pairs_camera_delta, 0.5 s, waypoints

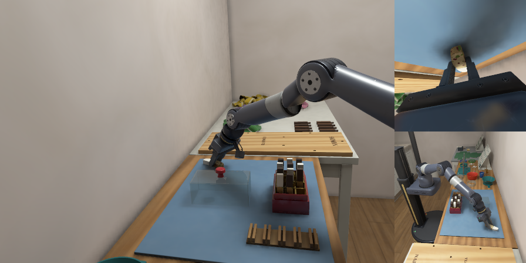R 69 113 1167, -32 70 64, -72 26 -64, 27. Base. Camera 463, -8 -96 -27

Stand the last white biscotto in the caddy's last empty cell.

position x=+44 y=-14 z=-41 rotation rx=-3.5 ry=-23.3 rz=-8.3 grip=-2 | base forward=+0 left=+0 turn_left=+0.0
